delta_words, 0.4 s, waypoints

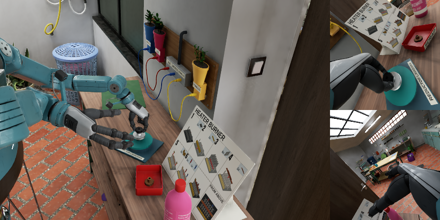R -85 428 586, 90 25 36, 36 3 -93, 96, tips 15 -12 123, 21 106 124, 4 106 125. L -76 775 1037, -1 100 1, -96 -1 27, 15, tips 15 -25 124, 16 -66 125, 6 -44 63. Base. Camera 877, 3 54 84, 100 -5 0

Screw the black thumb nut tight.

R right 1 L near 1 tipnear 1 cw 48 close 15t502478493i503521493m500499500 B500500500
